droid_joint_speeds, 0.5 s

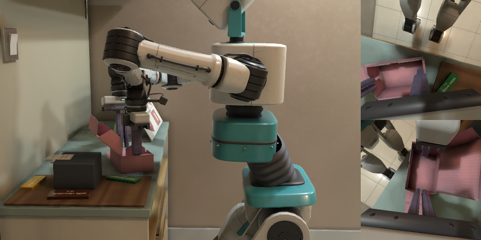R joints 76 32 -74 98 -89 90 -54, 440 -72 53, -10 24 -96, 88 47 2, 8. L joints 106 22 -111 114 -82 71 -65, 367 60 30, 0 0 -100, -47 88 0, 0. Torso joints 288. Base. Camera 103 1290 412, 10 -98 -19, -99 -10 1

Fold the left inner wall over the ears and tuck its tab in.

[0.00, 0.00, 0.00, 0.00, 0.00, 0.00, 0.00, 0.92, -0.04, -0.01, -0.03, -0.02, -0.04, -0.03, 0.00, 1.00, 0.000, 0.000, 0.000, 0.000]
